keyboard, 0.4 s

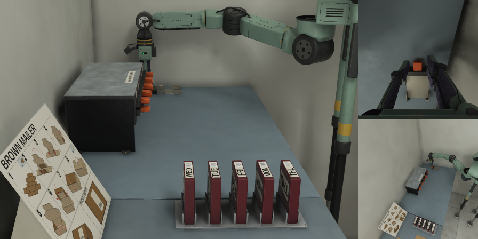R -142 495 1990, 0 100 0, -8 0 100, 39. Base. Camera 549, 0 32 95, 100 0 0

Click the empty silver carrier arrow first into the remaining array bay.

> d6 f28 s1
